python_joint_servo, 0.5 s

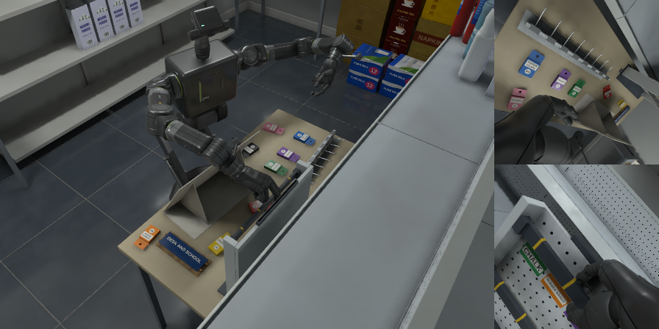R joints 116 28 -109 41 128 -46 -33, 749 -237 313, 31 6 -95, 78 56 29, 23, tips 17 41 122, 23 83 125, 2 76 126, -9 33 67, -19 34 61. L joints 50 80 -17 98 135 -89 116, 408 313 341, 9 -100 3, -14 2 99, 24, tips 18 -53 119, 21 -95 126, 4 -89 126, -9 -33 67, -20 -34 60. Torso joints 232. Base. Camera 1338 -761 1279, -56 42 -71, 61 80 0
right.servo_j([2.021, 0.491, -1.901, 0.719, 2.230, -0.806, -0.572])
right.gripper.move(0.023)
right.move_thumb(0.017, 0.041, 0.122)
right.move_index(0.023, 0.083, 0.125)
right.move_middle(0.002, 0.076, 0.126)
right.move_ring(-0.009, 0.033, 0.067)
right.move_little(-0.019, 0.034, 0.061)
left.servo_j([0.873, 1.399, -0.304, 1.713, 2.357, -1.549, 2.025])
left.gripper.move(0.024)
left.move_thumb(0.018, -0.053, 0.119)
left.move_index(0.021, -0.095, 0.126)
left.move_middle(0.004, -0.089, 0.126)
left.move_ring(-0.009, -0.033, 0.067)
left.move_little(-0.020, -0.034, 0.060)
torso.move(0.232)
base.move(0.000, 0.000, 0.000)

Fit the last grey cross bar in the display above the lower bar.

right.servo_j([2.126, 0.591, -1.921, 0.896, 2.167, -0.832, -0.457])
right.gripper.move(0.027)
right.move_thumb(0.017, 0.041, 0.123)
right.move_index(0.023, 0.082, 0.125)
right.move_middle(0.000, 0.083, 0.126)
right.move_ring(-0.009, 0.032, 0.068)
right.move_little(-0.019, 0.034, 0.060)
left.servo_j([0.871, 1.402, -0.303, 1.716, 2.359, -1.546, 2.025])
left.move_ring(-0.009, -0.032, 0.067)
left.move_little(-0.019, -0.034, 0.060)
base.move(0.000, 0.000, 0.001)
